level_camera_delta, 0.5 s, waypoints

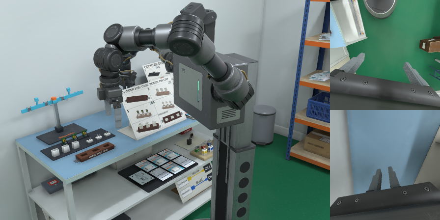R -272 777 2196, 0 100 0, 91 0 -41, 20. L -189 472 1101, 0 100 0, 41 0 -91, 110. Base. Camera 1703, -1 38 93, 100 2 0

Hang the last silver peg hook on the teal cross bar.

R504501504500500500500 L500498504500500500500 B500500365
